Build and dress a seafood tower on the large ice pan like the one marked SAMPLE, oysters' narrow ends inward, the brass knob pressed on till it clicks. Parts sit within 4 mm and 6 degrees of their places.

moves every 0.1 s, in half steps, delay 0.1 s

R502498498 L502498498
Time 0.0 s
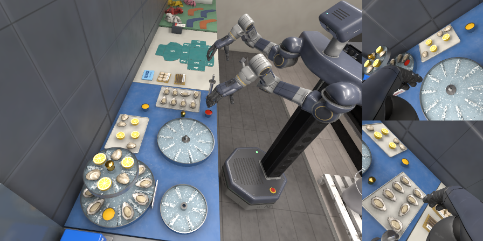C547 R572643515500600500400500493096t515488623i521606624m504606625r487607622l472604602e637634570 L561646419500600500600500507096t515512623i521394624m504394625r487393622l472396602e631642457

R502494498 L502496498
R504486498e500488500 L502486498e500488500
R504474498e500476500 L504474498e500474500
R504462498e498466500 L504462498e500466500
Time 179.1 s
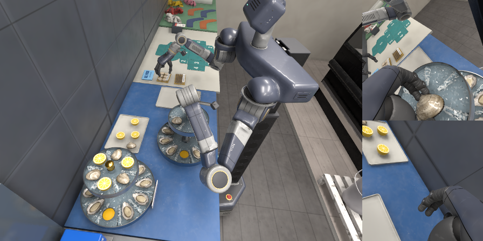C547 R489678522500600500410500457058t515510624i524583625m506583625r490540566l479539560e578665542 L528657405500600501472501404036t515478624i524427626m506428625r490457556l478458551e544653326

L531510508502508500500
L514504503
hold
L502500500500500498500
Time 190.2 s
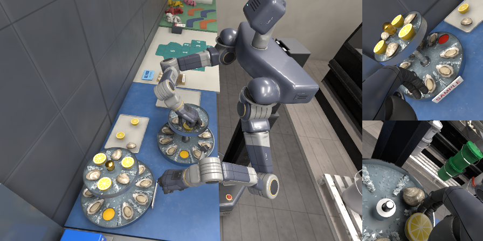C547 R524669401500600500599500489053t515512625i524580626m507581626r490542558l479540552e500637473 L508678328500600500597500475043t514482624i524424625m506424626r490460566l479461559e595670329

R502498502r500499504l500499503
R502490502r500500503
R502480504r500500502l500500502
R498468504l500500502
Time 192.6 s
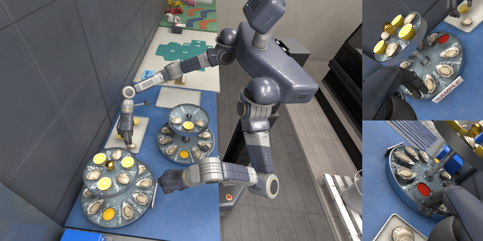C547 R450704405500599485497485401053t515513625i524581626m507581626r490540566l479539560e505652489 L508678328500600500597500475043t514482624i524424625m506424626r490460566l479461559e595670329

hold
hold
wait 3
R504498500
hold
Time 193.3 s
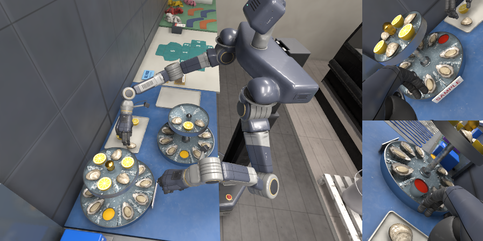C547 R448705405499599485494485401053t515513625i524581626m507581626r490540566l479539560e506652489 L508678328500600500597500475043t514482624i524424625m506424626r490460566l479461559e595670329

hold
hold
R506524502500502500500
R508548503
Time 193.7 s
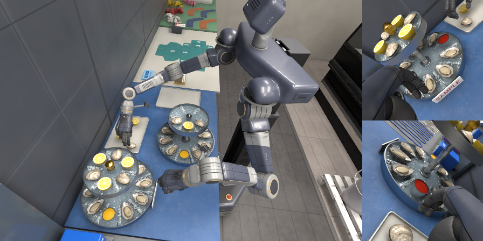C547 R449706405499599485494485401053t515513625i524581626m507581626r490540566l479539560e506652489 L508678328500600500597500475043t515482624i524424625m506424626r490460566l479461559e595670329

R506550504500502500500
R502538502
R502526502
R502516502t500504500i500496500m500495500
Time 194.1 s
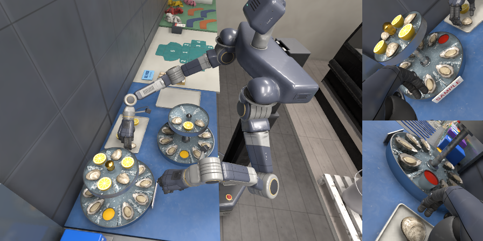C547 R449715405499599485493485401053t515513625i524581626m507581626r490540566l479539560e508656486 L508678328500600500597500475043t514482624i524424625m506424626r490460566l479461559e595670329

R502510502t500512500i500488500m500488500
R502504502t500504500i500498500m500498500
R502500502t500501500i500498500m500498500
R502500502t500501499i500498499m500497499
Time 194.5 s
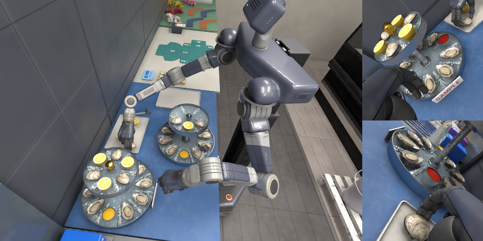C547 R449718405499599485492485401039t515519625i524574626m507574626r490540566l479539560e508657485 L508678328500600500597500475043t515482624i524424625m506424626r490460566l479461559e595670329

R502500502t501506499i500494499m500494499r500500499l500500499
Rt501510498i499493499m500493498r500500497l500500497
Rt501512498l501500497
Rr500500497l501501497
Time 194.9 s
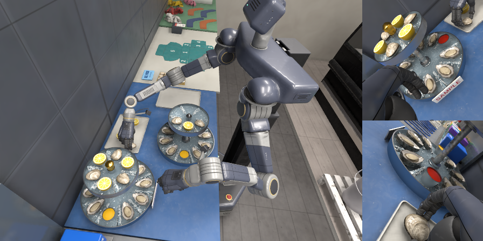C547 R449718405499599485492485401037t515520624i524571625m507572625r490540564l479539558e508657485 L508678328500600500597500475043t515482624i524424625m506424626r490460566l479461559e595670329

Ri500495499r500500497l501501497
R502492502
R502482502r500500497l500500498
R504466504e489486513
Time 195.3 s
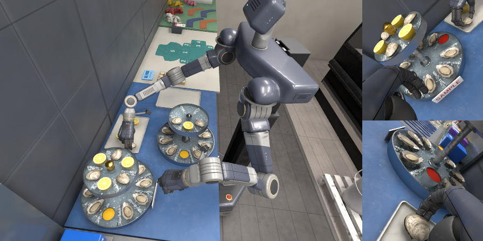C547 R449718405499599485493485401036t515520624i524571625m507572625r491540561l479540555e508657485 L508678328500600500597500475043t515482624i524424625m506424626r490460566l479461559e595670329

R508452505500498500500r499500497l500500498
R516438507500492500500
R529428510502484500500
R543424517502476500500i499495499r500501499l500501499
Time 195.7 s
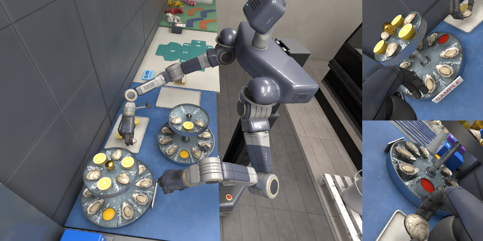C547 R452706406499599485497485401036t515520624i524571625m507572625r490540558l479540552e507654490 L508678328500600500597500475043t514482624i524424625m506424626r490460566l479461559e595670329

R554422523502470500500e490474533
R562422524502468500500e490472531
R564422524504466500500r500501499l500501499e492472525
R566422524504464500500e491474517
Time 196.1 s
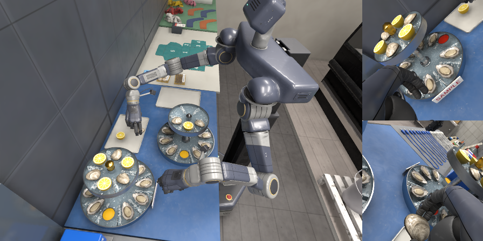C547 R464689410502599487519487403036t515520624i524571625m507572625r490541557l478541551e505649498 L508678328500600500597500475043t515482624i524424625m506424626r490460566l479461559e595670329

R566422524502464500500e489470515
R564422524502464500500t500511498r500502499
R566422524504464500500
R568426524504462500500
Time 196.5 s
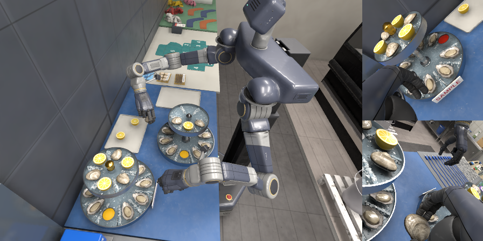C547 R478672415504600491545490411036t515520624i524571625m507572625r490543556l478542551e504643502 L508678328500600500597500475043t515482624i524424625m506424626r490460566l479461559e595670329

R572434526502460500500
R578446527502458500500e494478502
R584460529504454502500e494478502
R592474532504450502500e496488498
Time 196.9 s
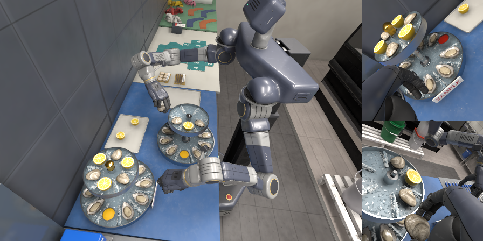C547 R492660420505600494567492426036t514520624i524571625m507572625r490543555l478542551e502638504 L508678328500600500597500475043t514482624i524424625m506424626r490460566l479461559e595670329

R596484534502448502500e498494498
R596492534502448502500e497478508
R594500534502448502500e495462514
R584508531502454502500e497476508
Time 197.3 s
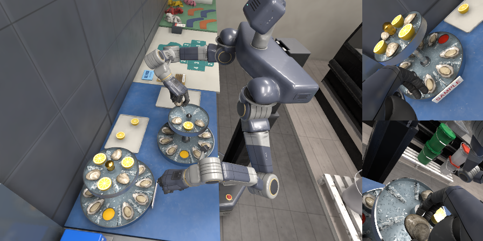C547 R515656429503600499592497462036t514520624i524571625m507572625r490543555l478542551e501634505 L508678328500600500597500475043t515482624i524424625m506424626r490460566l479461559e595670329

R570514526500462500500e498492498
R549514517500474500500e498496496
R529510510500484500500e498492498
R514504505e500498500
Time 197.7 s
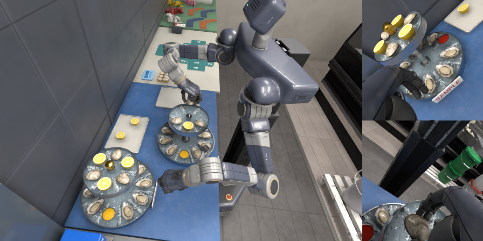C547 R527659433501600500599499485036t514520624i524571625m507572625r490543555l478542551e501630506 L508678328500600500597500475043t514482624i524424625m506424626r490460566l479461559e595670329

hold
hold
Rt502511498
hold
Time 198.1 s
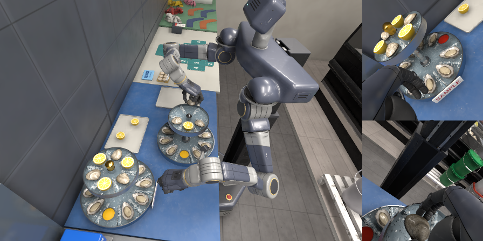C547 R529659433502600500599498488036t514520624i524571625m507572625r490543555l478542551e501630506 L508678328500600500597500475043t515482624i524424625m506424626r490460566l479461559e595670329

hold
R498522504500502500500
R496544504
R498542504500502500500
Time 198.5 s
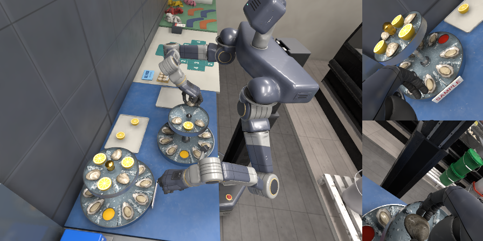C547 R528663434502600500599498487036t515520624i524571625m507572625r490543555l478542551e501631506 L508678328500600500597500475043t514482624i524424625m506424626r490460566l479461559e595670329

R500532504e504510508
R502522502e502506506
R502514502t500508499i499496499m499496499
R502508502t500503500i500499500m500499500
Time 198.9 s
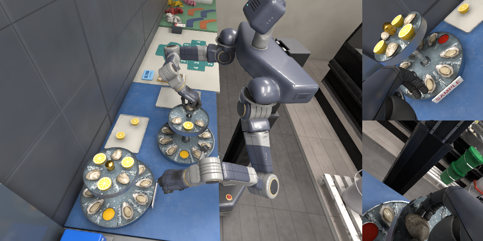C547 R528669434502600500599498486036t515520624i524571625m507572625r490543555l478542551e502635508 L508678328500600500597500475043t515482624i524424625m506424626r490460566l479461559e595670329

R502504502t500499500i500501500m500501500
Rt500498500i500502500m501502500
Rt500498500i500503500m500502500
Rm500502500
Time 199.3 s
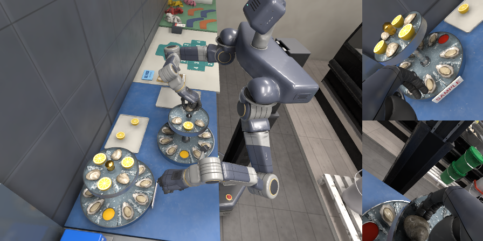C547 R528671434502600500599498486040t515518624i524573625m507574625r490543555l478542551e503636508 L508678328500600500597500475043t515482624i524424625m506424626r490460566l479461559e595670329

Ri500502500m500502500r500498504l500499504
Rl500499503
Ri500501500r500498507l501498505
R500500504r500499504l500500503
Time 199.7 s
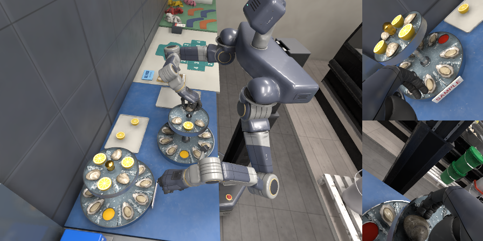C547 R528671434502600500599498486043t515517624i524575625m507576625r490541559l478541554e503636508 L508678328500600500597500475043t514482624i524424625m506424626r490460566l479461559e595670329

Rm499500500r500500504l500501503
Rr500500502l500500502
Rr500500502
Rr500500502
Rl500500501
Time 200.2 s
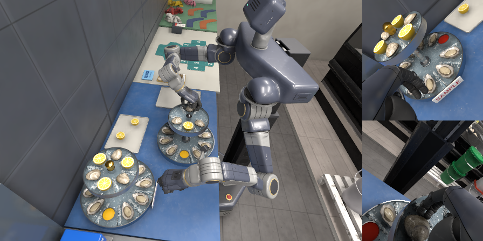C547 R528671434502600500599498486044t515517624i524576625m506576625r490541565l478540558e503636508 L508678328500600500597500475043t515482624i524424625m506424626r490460566l479461559e595670329

R502496502
R502488502r500499500
R500476502l501499501
R498462502500502502500
R486456505500512502500t500492500i500509500m500508500
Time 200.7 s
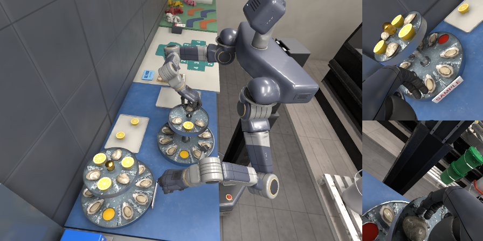C547 R528669434502600500599498486044t515517624i524576625m506576625r490540566l478540559e502635507 L508678328500600500597500475043t515482624i524424625m506424626r490460566l479461559e595670329

R469460510500522500500t500491500m500509500e503478524
R447472513500536500500i500507500e510484539
R427488515500548500500e517494547
R415500517500556500500e521500549
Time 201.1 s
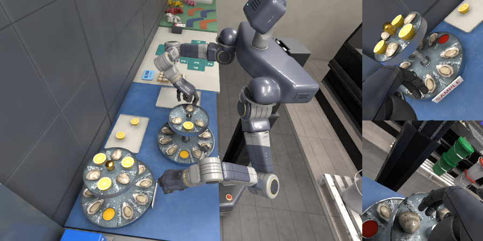C547 R520660435501600500595499469060t515509624i524584625m506584625r490540566l479539559e503630512 L508678328500600500597500475043t514482624i524424625m506424626r490460566l479461559e595670329

R411506520500560502500e523500547
R413514519500560502500e522508539
R415526517500558502500e520510531
R419542515500554502500e520516527
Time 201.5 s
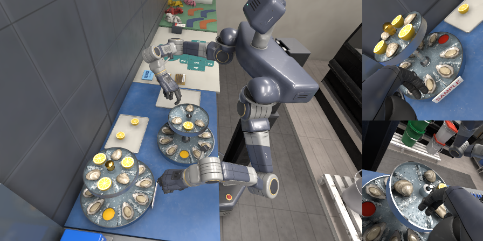C547 R500661439501600499572499431061t515508624i524585625m506585625r490540566l479539559e508631522 L508677329500600500597500475043t515482624i524424625m506424626r490460566l479461559e595670329

R421556515500552502500e519524521 L502498502
R423566515500552500500e519530515
R425568515500550502500e517530509
R427570515500550502500e514530505
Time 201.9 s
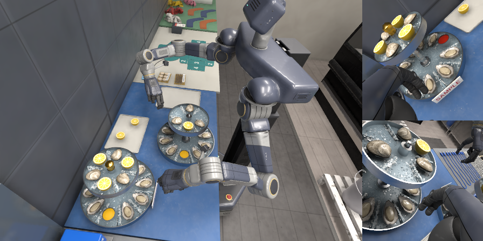C547 R484671442501600500543499410061t515508624i524585625m506585625r490540566l479539559e512636526 L508677329500600500597500475043t514482624i524424625m506424626r490460566l479461559e595670329

R427570515500550502500e512530501
R427570515500550502500e508528496
R425568513500550502500e505526490
R431564512500546502500e501524486
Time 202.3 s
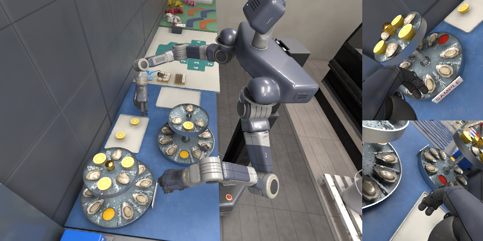C547 R467687445501600500505500400061t515508624i524585625m506585625r490540566l479539559e515642527 L508677329500600500597500475043t515482624i524424625m506424626r490460566l479461559e595670329

R438558510500542502500e499520484
R454544507500532502500
R472528504500520502500
R486514503500512502500
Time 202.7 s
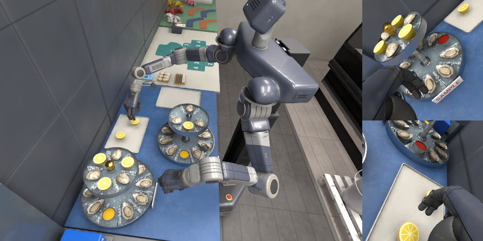C547 R451702448501600500469500405061t515508624i524585625m506585625r490540566l479539559e515646524 L508677329500600500597500475043t514482624i524424625m506424626r490460566l479461559e595670329

R496504500
hold
hold
hold
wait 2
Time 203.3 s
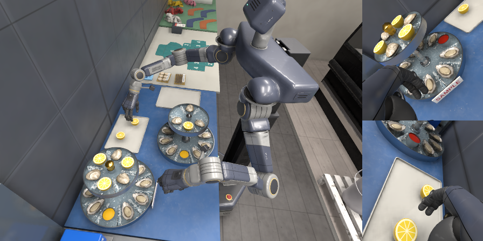C547 R448704448500600500464500407061t515508624i524585625m506585625r490540566l479539559e515647523 L508677329500600500597500475043t515482624i524424625m506424626r490460566l479461559e595670329

R502498500
hold
R502498500
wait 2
R504520500
R504542498
R502546500
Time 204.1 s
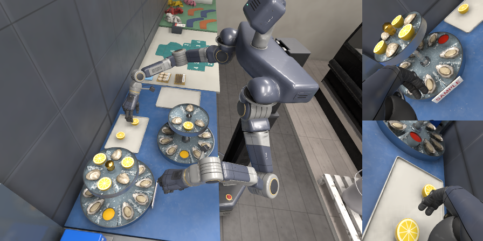C547 R449707448500600500464500407061t515508624i524585625m506585625r490540566l479539559e515648522 L508677329500600500597500475043t515482624i524424625m506424626r490460566l479461559e595670329

R502536500
R502526502
R502516502t500505500i500495500m500496500e498502496
R500508502t500506500m500495500
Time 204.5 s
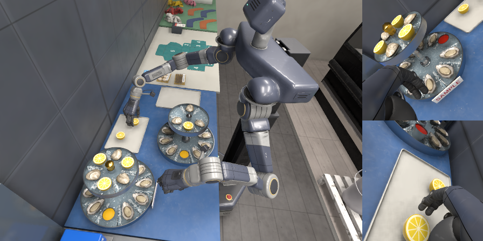C547 R449715447500600500464500407061t515508624i524585625m506585625r490540566l479539559e516653520 L508678329500600500597500475043t515482624i524424625m506424626r490460566l479461559e595670329

Ri500495500m500495500
R502502500t500504500i500495500m500495500
Rt500504500i500495500m500495500
R502502502t500504500i500495500m500495500
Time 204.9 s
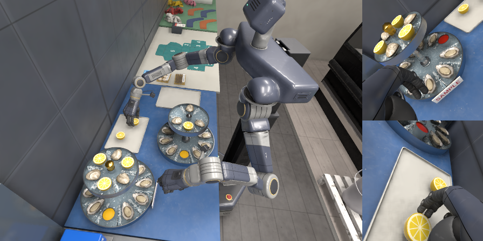C547 R448716448500600500464500407049t515514624i524579625m506579625r490540566l479539559e516652520 L508677329500600500597500475043t514482624i524424625m506424626r490460566l479461559e595670329

Rt500504500i500495500m500495500
Rt500499500i499500500m501500500
Rt500504499i499499499m500499499
Rt501509499i500497500m500497499r500500498l500500498
R502500500t501511499i500496500m500496499r500500497l501500497
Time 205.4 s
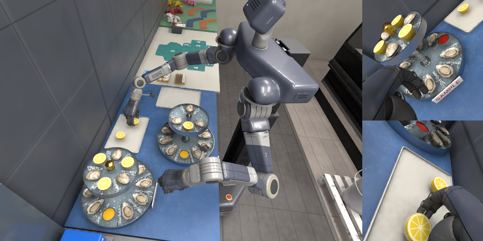C547 R448716448500600500464500407043t515517624i523575625m506575625r490540566l479539559e516653520 L508677329500600500597500475043t515482624i524424625m506424626r490460566l479461559e595670329

R502498500i500494500m500495499r500500497
R502492500t500510499i499494499m500494499r500500497l501500497
R502482502i499494499r500500497
R504466502r500500497l500500498
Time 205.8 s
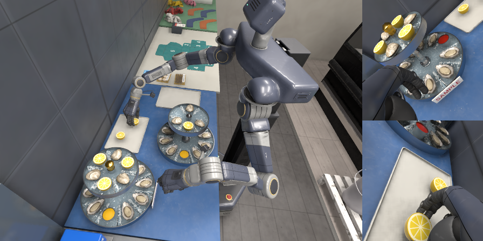C547 R449715447500600500464500407041t515518624i524574625m506574625r491540562l479539555e516653520 L508678329500600500597500475043t515482624i524424625m506424626r490460566l479461559e595670329

R508450500r500500497l500500498
R520438497500502500500
R534430492500504500500i500495499r499501498l500501498e502468528
R549426487500506500500e504464532
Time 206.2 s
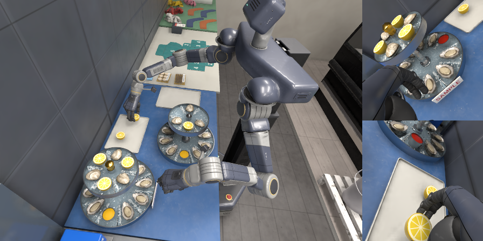C547 R450706447500600500463500407041t515518624i523574625m506574625r491539559l479539553e516649523 L508678329500600500597500475043t514482624i524424625m506424626r490460566l479461559e595670329

R561426482500508500500e506464532
R569426480500508498500t501510498r500501499l500501499e506466528
R571426480500508498500e503466522
R571426480500508500500e501464518
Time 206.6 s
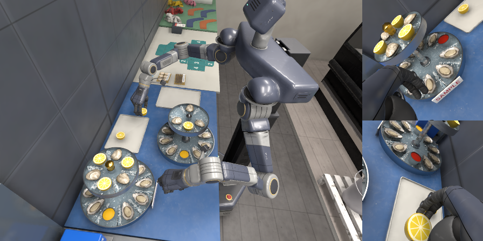C547 R465687443500600500457500410040t515518624i524574625m506574625r490541557l479541552e517641531 L508677329500600500597500475043t514482624i524424625m506424626r490460566l479461559e595670329

R571426480500508500500r500502499l500501499e499462514
R571426480500508498500e495460508
R573428477500508498500e490458505
R575432477500508498500
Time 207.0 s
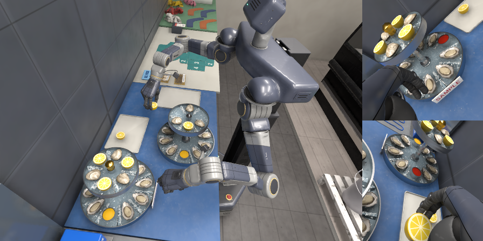C547 R480671438499600500452500412040t515518624i524574625m506574625r490542556l478542551e517632534 L508677329500600500597500475043t514482624i524424625m506424626r490460566l479461559e595670329

R577438477500508498500
R581452477500510500500
R585468475500510500500e479464481
R583484475500508498500e474474474
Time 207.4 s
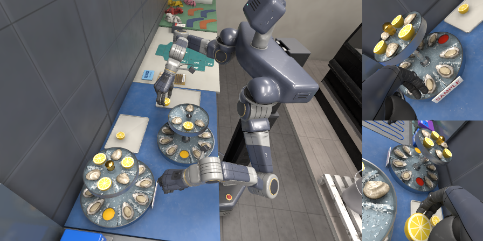C547 R495660433499600500446500416040t515518624i524574625m506574625r490543556l478542551e514624532 L508677329500600500597500475043t514482624i524424625m506424626r490460566l479461559e595670329

R573498479500508498500e476482467 Le498502496
R551502485500506498500e480490475
R530500492498504500500e491490481
R516500499
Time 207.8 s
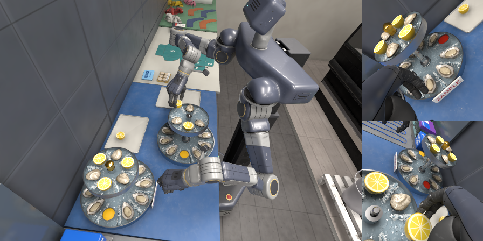C547 R511658428500600500441500419040t515518624i524574625m506574625r490543556l478542551e509619526 L508678329500600500597500475043t514482624i524424625m506424626r490460566l479461559e595670328

hold
R502500502
hold
hold
hold
